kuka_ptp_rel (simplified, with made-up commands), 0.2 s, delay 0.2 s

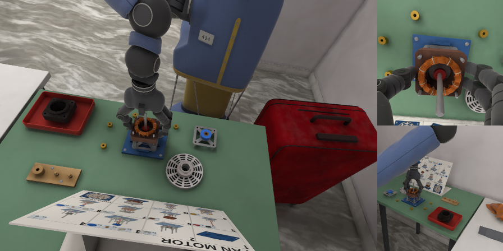R joints 135 31 -122 124 -63 28 75, 614 -121 88, -1 1 -100, -23 97 1, 78, tips 0 -51 177, 15 49 178, -15 49 178. Torso joints 443. Base. Camera 1002 61 688, -60 -7 -80, -29 95 13

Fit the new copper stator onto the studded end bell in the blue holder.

PTP_REL {A1 -0.60, A2 -0.06, A3 -0.37, A4 0.22, A5 0.41, A6 -0.89, A7 0.18}
GRIP(63.1)
